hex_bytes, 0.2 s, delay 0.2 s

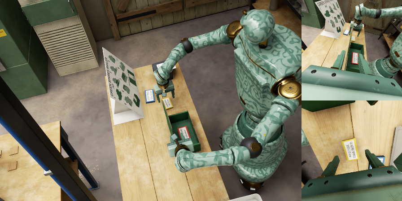R -122 1452 1169, 1 100 -1, -96 1 -27, 80. L -63 1261 772, -18 46 87, 98 0 20, 39. Base. Camera 2316, -12 78 62, 99 15 0

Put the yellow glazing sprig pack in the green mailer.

8147FA91580080080046C800800800800800800A4D800800800
